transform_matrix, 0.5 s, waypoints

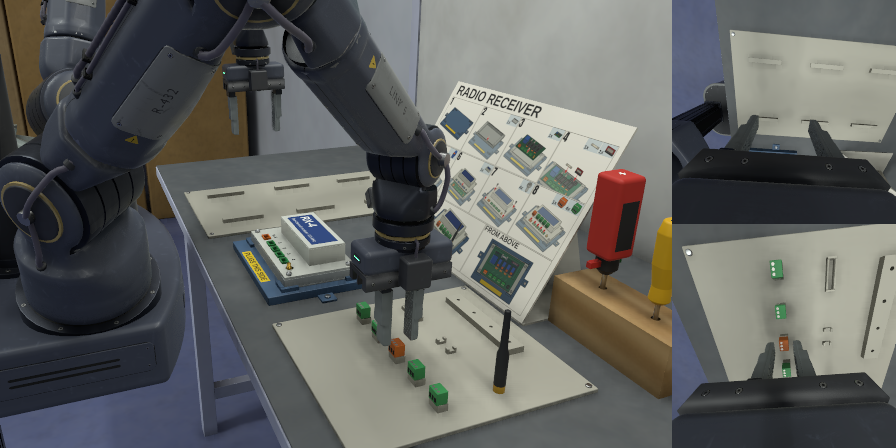R 400 -283 41, 0 0 -100, 100 0 0, 26. L 393 326 166, 0 0 -100, 100 -1 0, 72. Base. Camera 82 -869 443, 35 86 -37, 93 -37 0
right matrix: 0.000 1.000 -0.004 0.400 1.000 0.000 0.004 -0.283 0.004 -0.004 -1.000 0.041; gripper: 0.026
left matrix: 0.007 1.000 0.003 0.393 1.000 -0.007 -0.002 0.326 -0.002 0.003 -1.000 0.166; gripper: 0.072
base: 0.000 0.000 0.000

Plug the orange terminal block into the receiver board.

right matrix: 0.000 1.000 -0.004 0.400 1.000 0.000 0.004 -0.283 0.004 -0.004 -1.000 0.026
left matrix: 0.008 1.000 -0.002 0.393 1.000 -0.008 -0.002 0.325 -0.002 -0.002 -1.000 0.166
